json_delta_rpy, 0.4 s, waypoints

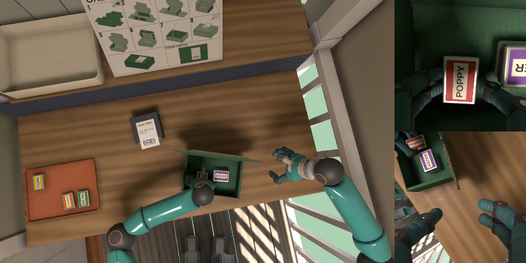R 617 -192 216, 8 29 -95, 94 -35 -3, 49, tips 0 -33 146, 12 32 147, -12 33 147. L 545 62 25, 15 0 -99, -11 -99 -1, 41, tips 0 29 145, 12 -29 146, -12 -29 147. Base. Camera 601 95 1089, 14 -1 -99, 2 -100 1

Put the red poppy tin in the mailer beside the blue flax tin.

{"right": {"position": {"x": 0.2, "y": 0.1, "z": 0.2}, "thumb": {"thumb_x": 0.0, "thumb_y": -0.3, "thumb_z": 0.1}, "index": {"index_x": 0.0, "index_y": 0.4, "index_z": 0.1}, "middle": {"middle_x": 0.0, "middle_y": 0.4, "middle_z": 0.1}}, "left": {"position": {"x": -0.2, "y": 0.7, "z": 3.2}, "rotation": {"roll": 0.0, "pitch": 0.2, "yaw": 0.1}, "grip": 0.39, "thumb": {"thumb_x": 0.0, "thumb_y": 4.4, "thumb_z": 0.2}, "index": {"index_x": 0.0, "index_y": -4.8, "index_z": 0.1}, "middle": {"middle_x": 0.0, "middle_y": -4.8, "middle_z": 0.1}}, "base": {"forward": 0.1, "left": 0.0, "turn_left": 0.0}}
